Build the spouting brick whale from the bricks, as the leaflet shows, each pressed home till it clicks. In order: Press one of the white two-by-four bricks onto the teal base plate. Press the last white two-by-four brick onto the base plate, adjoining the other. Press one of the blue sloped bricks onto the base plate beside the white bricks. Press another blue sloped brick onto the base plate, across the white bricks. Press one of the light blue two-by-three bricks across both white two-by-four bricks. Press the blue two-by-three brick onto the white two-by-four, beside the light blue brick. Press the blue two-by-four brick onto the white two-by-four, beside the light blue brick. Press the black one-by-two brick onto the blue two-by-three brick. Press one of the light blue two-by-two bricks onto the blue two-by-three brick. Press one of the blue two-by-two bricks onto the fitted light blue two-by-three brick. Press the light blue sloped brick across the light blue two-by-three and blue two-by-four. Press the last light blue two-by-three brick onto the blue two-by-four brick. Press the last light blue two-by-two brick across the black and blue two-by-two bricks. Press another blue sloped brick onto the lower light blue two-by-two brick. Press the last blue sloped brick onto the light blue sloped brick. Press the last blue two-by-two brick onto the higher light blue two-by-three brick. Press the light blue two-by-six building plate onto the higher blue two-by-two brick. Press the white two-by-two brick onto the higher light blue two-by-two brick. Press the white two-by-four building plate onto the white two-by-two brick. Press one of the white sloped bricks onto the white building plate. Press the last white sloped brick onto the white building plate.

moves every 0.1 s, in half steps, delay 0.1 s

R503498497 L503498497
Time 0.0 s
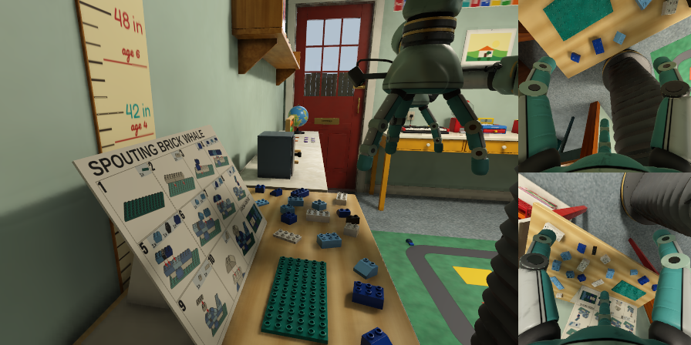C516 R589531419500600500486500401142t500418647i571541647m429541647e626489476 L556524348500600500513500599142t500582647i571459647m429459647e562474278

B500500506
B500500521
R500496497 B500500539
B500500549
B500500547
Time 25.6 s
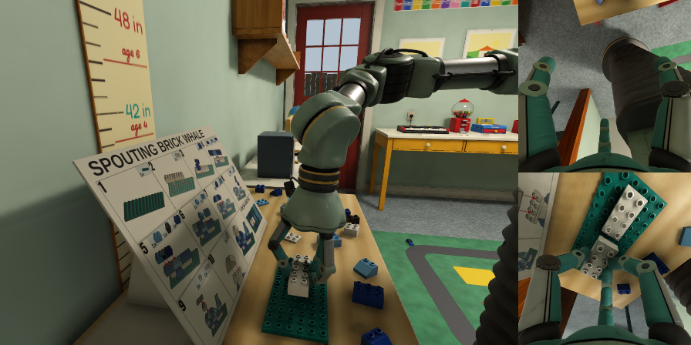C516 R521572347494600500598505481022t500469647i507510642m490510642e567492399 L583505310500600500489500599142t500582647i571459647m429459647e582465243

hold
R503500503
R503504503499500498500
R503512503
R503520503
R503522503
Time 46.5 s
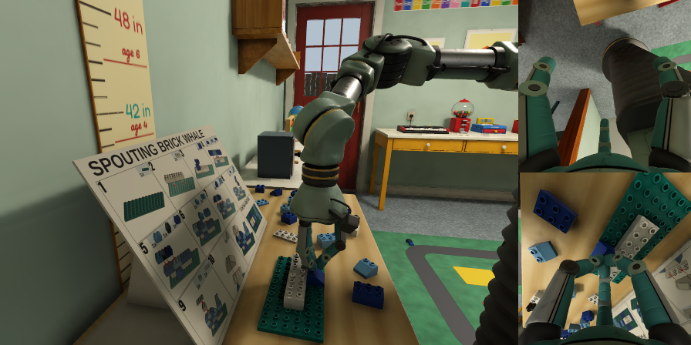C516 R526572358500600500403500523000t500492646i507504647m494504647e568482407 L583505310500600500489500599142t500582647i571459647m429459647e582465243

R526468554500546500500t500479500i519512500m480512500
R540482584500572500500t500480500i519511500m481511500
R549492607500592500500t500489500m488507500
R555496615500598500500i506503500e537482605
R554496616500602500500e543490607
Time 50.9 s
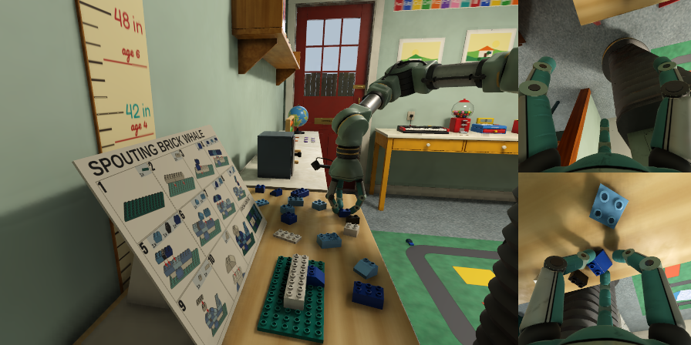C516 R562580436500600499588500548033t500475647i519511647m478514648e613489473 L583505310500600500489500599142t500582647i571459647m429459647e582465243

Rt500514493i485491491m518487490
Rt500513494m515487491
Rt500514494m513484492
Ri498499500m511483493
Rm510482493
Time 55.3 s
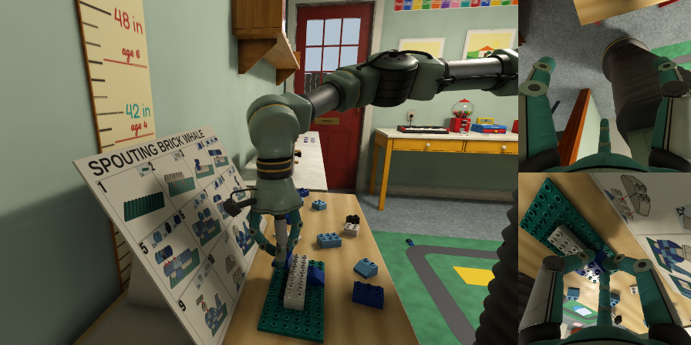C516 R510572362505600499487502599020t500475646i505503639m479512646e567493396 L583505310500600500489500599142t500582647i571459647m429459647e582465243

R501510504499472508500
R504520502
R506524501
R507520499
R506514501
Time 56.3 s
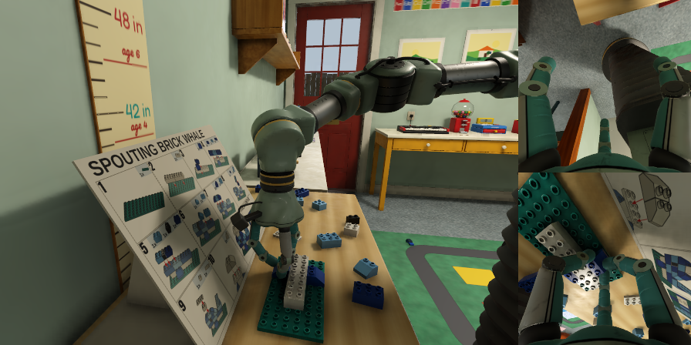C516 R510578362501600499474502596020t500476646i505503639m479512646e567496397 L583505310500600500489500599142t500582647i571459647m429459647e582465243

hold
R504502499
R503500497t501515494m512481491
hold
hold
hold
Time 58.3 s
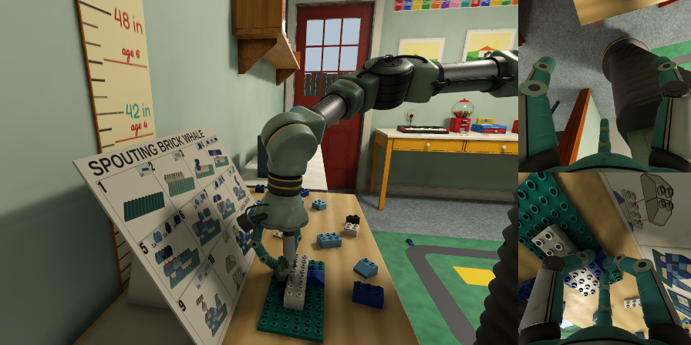C516 R510579362493600500474498596019t500476646i505503639m479512646e567495401 L584505310500600500489500599142t500582647i571459647m429459647e582465243

hold
R505506503t501511496m511490495
R505498503t500504499m503495499
R504496505t500499500i501500500m499500500
R503496503t500498500i502501500m498500500
R501496504t500497500i503502501m497501500
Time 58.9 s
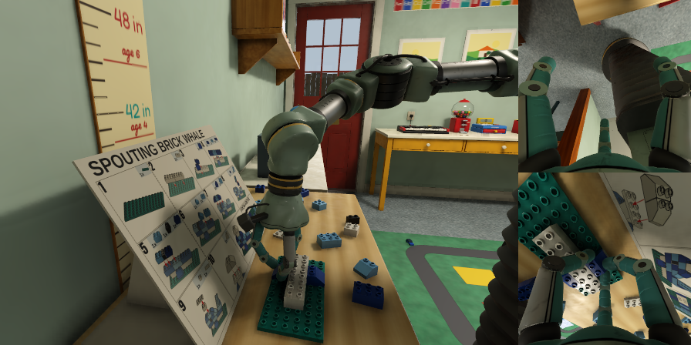C516 R510579362493600501474498596022t500474647i505503639m478513646e567494401 L583505310500600500489500599142t500582647i571459647m429459647e582465243

R498494504t500496500i504503501m496501500
R495492504t500494500i514508505m494502500
R495488504i516509506m497502500
R496480501t500499500i515509506
R495472504500502500500i510506503
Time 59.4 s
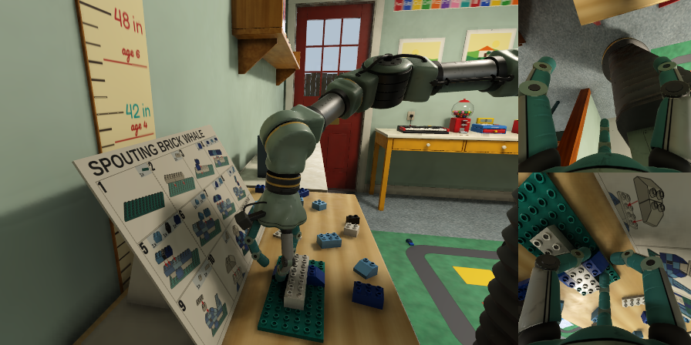C516 R508578363493600501474498596042t500468647i520512645m473515646e567494401 L583505310500600500489500599142t500582647i571459647m429459647e582465243

R499464511500506500500i506503502
R506462526499514498500
R517470561497534500500i502501501
R526480598496556498500
R532492627496572498500
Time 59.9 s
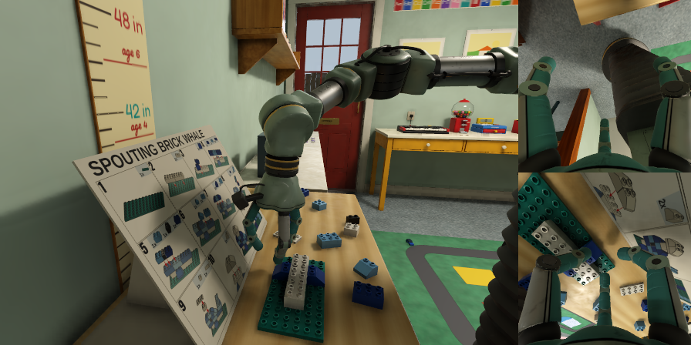C516 R510572371494600501490499600045t500469647i526515647m474516646e568489409 L583505309500600500489500599142t500582647i571459647m429459647e582465243

R534494635495578497500
R534496635495578497500
R534496633496578498500
R534498633497578497500
R534498633497578497500
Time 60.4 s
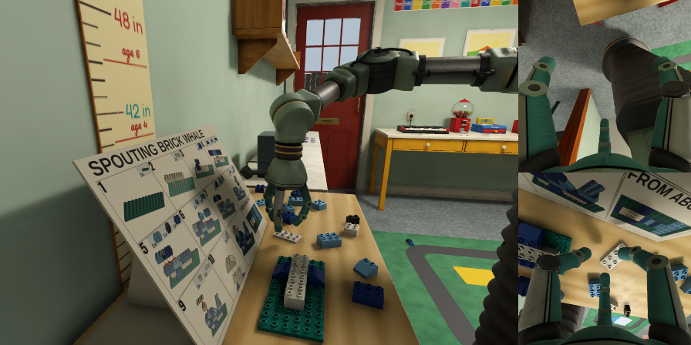C516 R516571400495600500546502589046t500469647i526515647m474516646e576486433 L583505310500600500489500599142t500582647i571459647m429459647e582465243

R532498634497580497500
R534498633497578497500
R534498633497578497500
R534498633497578497500
R533500631500578497500
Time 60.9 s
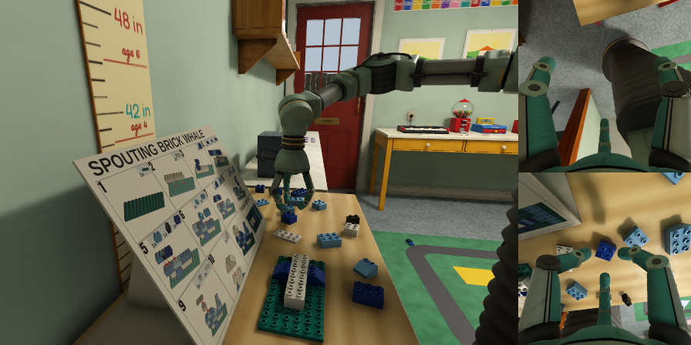C516 R522571426498600500585502553046t500469647i526515647m474516646e585487448 L583505310500600500489500599142t500582647i571459647m429459647e582465243

R532500627500576497500
R529502614500568497500
R525502596500558497500
R517502569500542497500
R513502544502526499500
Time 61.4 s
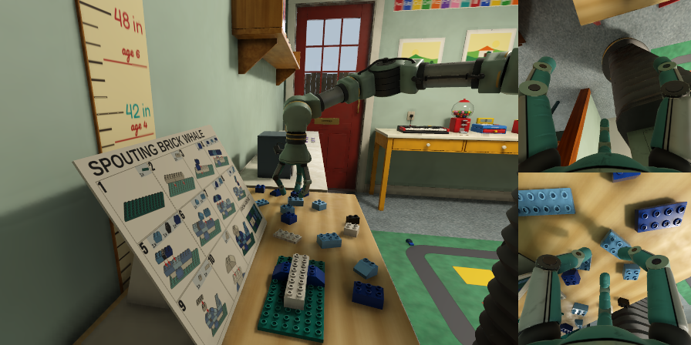C516 R529573452500600500600500502046t500469647i526515647m474516646e595489459 L583505310500600500489500599142t500582647i571459647m429459647e582465243

R506500521500514500500
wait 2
R503496497
hold
R503498497
R503510497
R503524497
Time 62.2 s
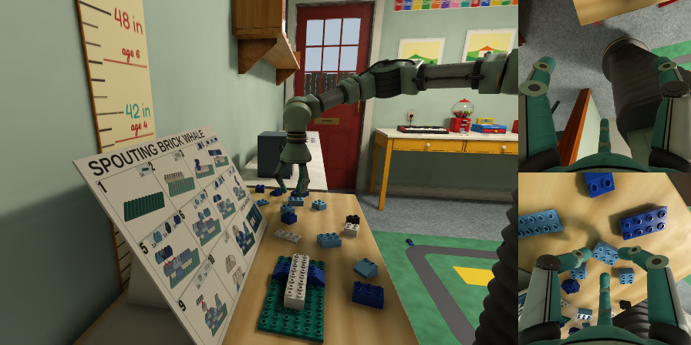C516 R529573455500600500600500496046t500469647i526515647m474516646e596490460 L583505310500600500489500599142t500582647i571459647m429459647e582465243

R503532497
R503530497
R502522499
R503514497
hold
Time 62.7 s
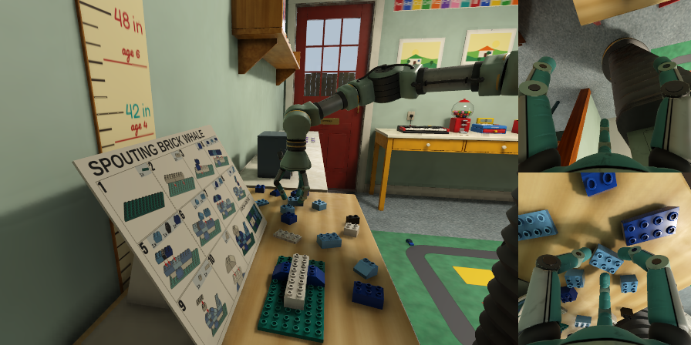C516 R529580455500600500600500496046t500469647i526515647m474516646e595493459 L583505310500600500489500599142t500582647i571459647m429459647e582465243

R503500497
hold
Rt500504500i496498500m503498500
Rt500512500i489494500m510494500
R502498499t500512500i489494500
Rt500512500i490494500m510494500
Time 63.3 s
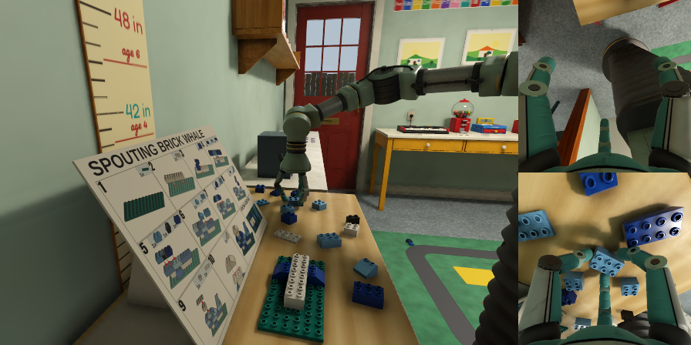C516 R529580455500600500600500496035t500475647i522513647m477513647e595494459 L583505310500600500489500599142t500582647i571459647m429459647e582465243

Rt500503498i495497497m505497497
Rt500508495i487493492m513493493
Rt500513492i480489487m520489488
Rt500514493i479489488
Ri480490490
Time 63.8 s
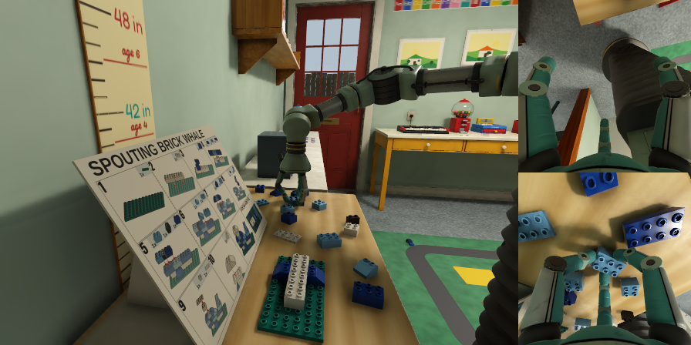C516 R529581455500600500600500496031t500478646i521511646m479512646e595494459 L583505310500600500489500599142t500582647i571459647m429459647e582465243

hold
hold
Ri480491490
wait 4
R501494494
Rm520491490
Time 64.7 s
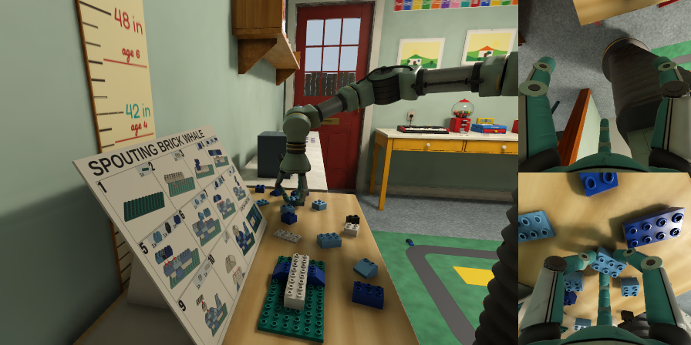C516 R529581455500600500600500496031t500478646i520511646m478512646e595494459 L583505310500600500489500599142t500582647i571459647m429459647e582465243

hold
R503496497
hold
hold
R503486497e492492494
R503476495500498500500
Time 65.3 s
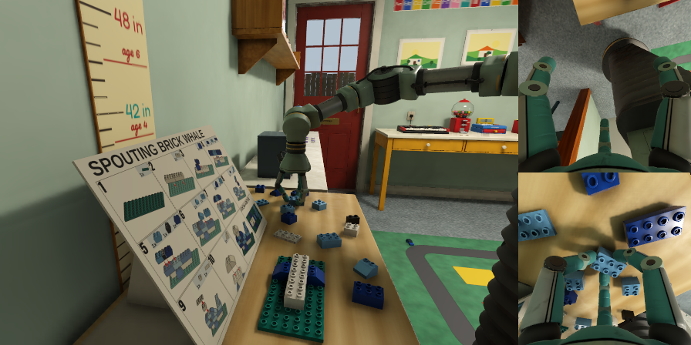C516 R529580455500600500600500496031t500478646i520511646m479512646e594493459 L583505310500600500489500599142t500582647i571459647m429459647e582465243

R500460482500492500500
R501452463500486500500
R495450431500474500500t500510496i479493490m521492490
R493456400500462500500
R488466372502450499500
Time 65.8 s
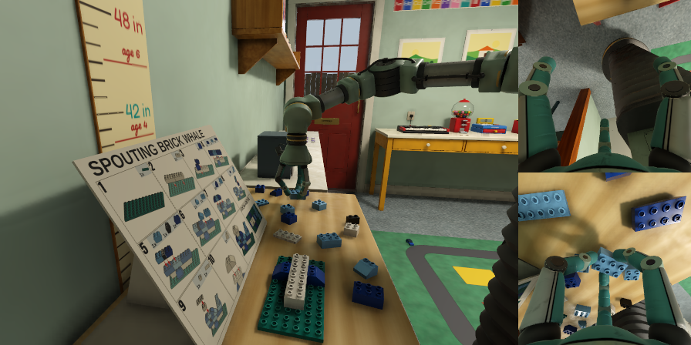C516 R528572445500600500600500509029t500480645i520511646m479511646e593487458 L583505310500600500489500599142t500582647i571459647m429459647e582465243

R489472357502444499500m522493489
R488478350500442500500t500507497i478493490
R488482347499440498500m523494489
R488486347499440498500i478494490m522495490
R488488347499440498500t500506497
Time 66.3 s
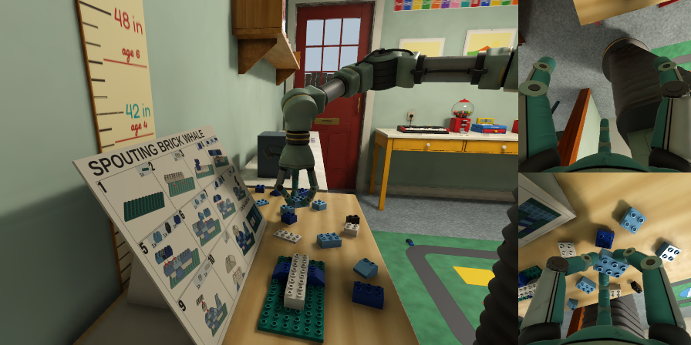C516 R525568414501600500587499550027t500483644i520511646m479511646e583484445 L583505310500600500489500599142t500582647i571459647m429459647e582465243

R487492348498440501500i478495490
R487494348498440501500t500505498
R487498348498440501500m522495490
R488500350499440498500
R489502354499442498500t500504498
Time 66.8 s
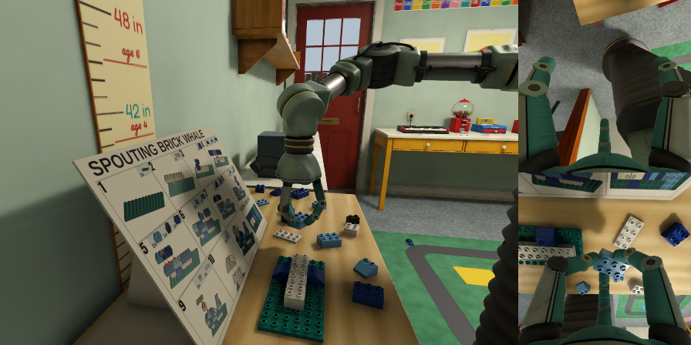C516 R521567381501600500557499582027t500482644i520511646m479511646e572484424 L583505310500600500489500599142t500582647i571459647m429459647e582465243

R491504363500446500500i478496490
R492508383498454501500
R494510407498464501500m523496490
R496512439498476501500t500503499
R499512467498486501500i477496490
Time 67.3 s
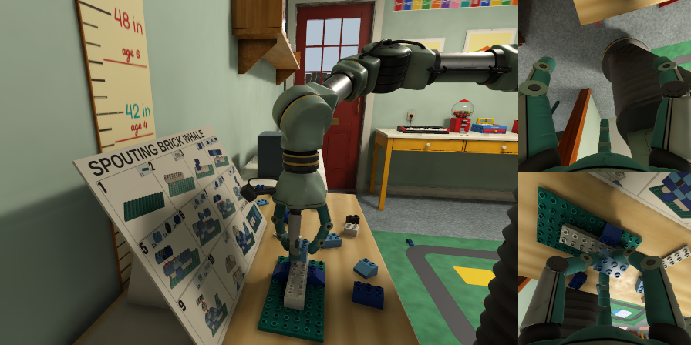C516 R519569359502600500529499596027t500482644i520511646m479511646e568487406 L583505309500600500489500599142t500582647i571459647m429459647e582465243

R500508487
hold
R503500500m523496489
Rt500502499i477497489
hold
hold
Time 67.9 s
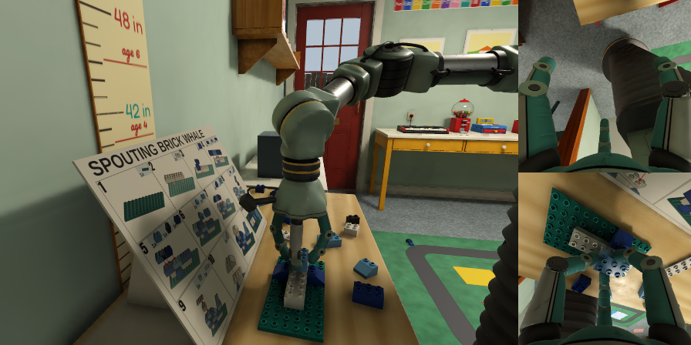C516 R519571356501600500525500597028t500482645i520511646m479512646e567489402 L583505310500600500489500599142t500582647i571459647m429459647e582465243

hold
R503498503
R504498505
hold
hold
hold
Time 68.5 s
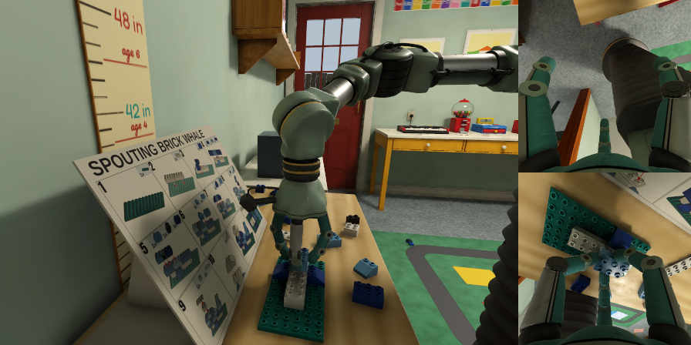C516 R519571356501600500525500597028t500482645i520511646m479512646e567489402 L583505310500600500489500599142t500582647i571459647m429459647e582465243

R502502496507500499500
R501508492511500501500
R501510489511500501500
R501510494507500502500
R503508500
R504506502
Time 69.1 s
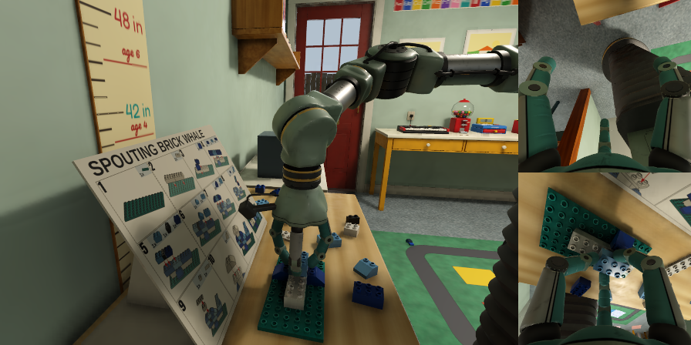C516 R518573355501600505525495597028t500482645i520511646m479512646e567490397 L583505309500600500489500599142t500582647i571459647m429459647e582465243

R504502502
hold
hold
R503502503496500501500
R503504503491500502500
R503508503488500502500t500501500
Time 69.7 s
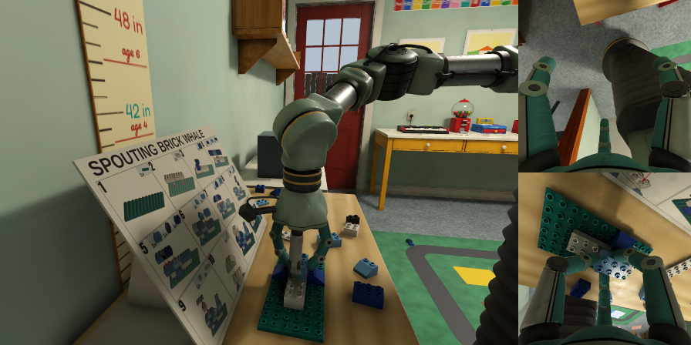C516 R518574355500600504525496597028t500482645i520511646m479512646e567490398 L583505309500600500489500599142t500582647i571459647m429459647e582465243

R503510503487500503500
R504512505488500502500
R504514505490500503500
R503518503493500501500t500502499
R503520503
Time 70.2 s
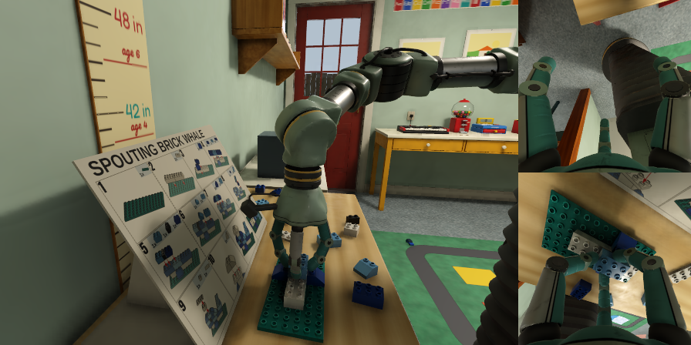C516 R518574355498600497525504597028t500481645i520511645m479511645e567491402 L584505310500600500489500599142t500582647i571459647m429459647e582465243

hold
hold
R504506502t500501500i483497494m518497494
R504498502i494499499m506499499
R503496503t500499500i500501500m499500500
Rt500498500i501501500m498501500
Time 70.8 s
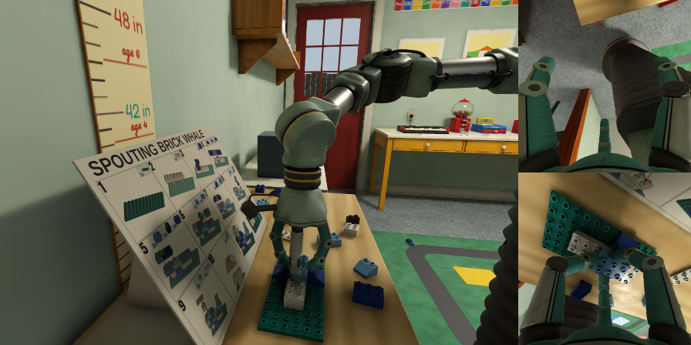C516 R518575355499600496525504597029t500481645i521511645m477511645e567492403 L583505310500600500489500599142t500582647i571459647m429459647e582465243

Rt500497500i502502500m498502500
R504496502t500496500i503502500m498503500
R504492502t500491501i506505501m495505501
R504488502t500491501i507505501m494505501
R503480500t500493501i504503501m497502501
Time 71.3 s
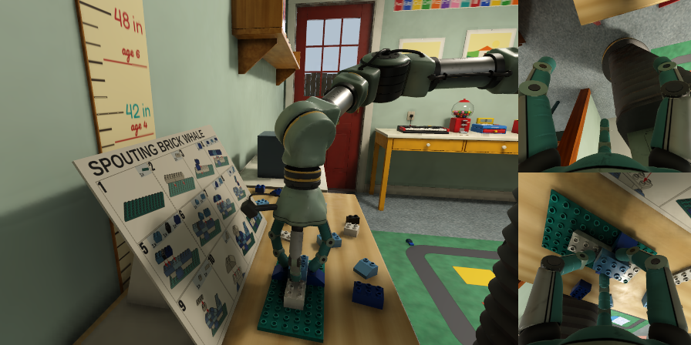C516 R518574355499600495525505597044t500472646i526515646m472516646e567491404 L583505310500600500489500599142t500582647i571459647m429459647e582465243

R503472500500502500500i500500501m501500501
R506460501500506500500
R512454498500516500500m502499500
R526458494502542499500
R541468490500568497500
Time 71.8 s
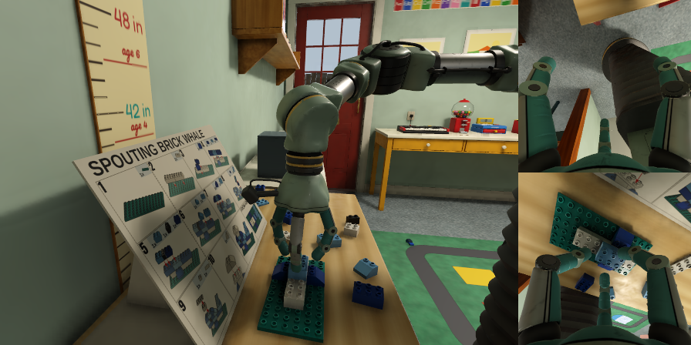C516 R520567355499600496534505594046t500469646i527515647m473516647e568486406 L583505310500600500489500599142t500582647i571459647m429459647e582465243

R552480488502588496500
R558488489502596496500
R560494487502598496500e503488510
R558498486502598496500e501496504
R558504486502598496500
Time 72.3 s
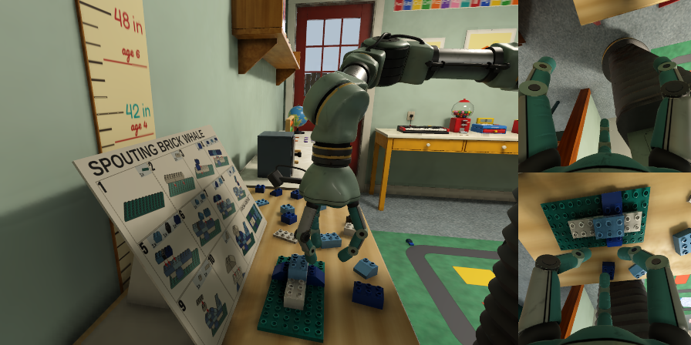C516 R531565352499600498585502552046t500469646i526515647m473516647e568483409 L583505310500600500489500599142t500582647i571459647m429459647e582465243

R558506486502598496500
R557512487502598499500
R555516488502596499500
R551524489502586499500
R544526490502572499500
